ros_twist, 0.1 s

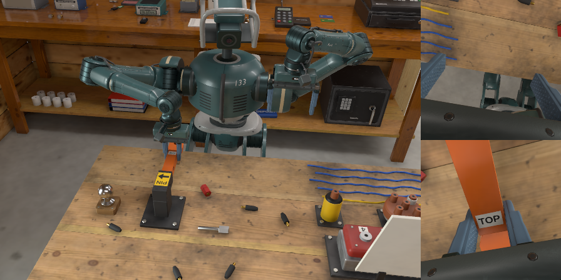R 369 -137 99, 0 0 -100, 4 -100 0, 32. L 378 227 328, 0 0 -100, 0 -100 0, 110. Base. Camera 1384 143 908, -81 -12 -58, -15 99 1

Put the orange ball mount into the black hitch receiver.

right_twist: {linear: {x: 0.035, y: 0.003, z: -0.003}, angular: {x: 0.00, y: 0.00, z: 0.00}}
right_gripper: {position: 0.022}
left_twist: {linear: {x: 0.000, y: 0.000, z: 0.000}, angular: {x: 0.00, y: 0.00, z: 0.00}}
left_gripper: {position: 0.110}
cmd_vel: {linear: {x: 0.000, y: 0.000}, angular: {z: 0.00}}
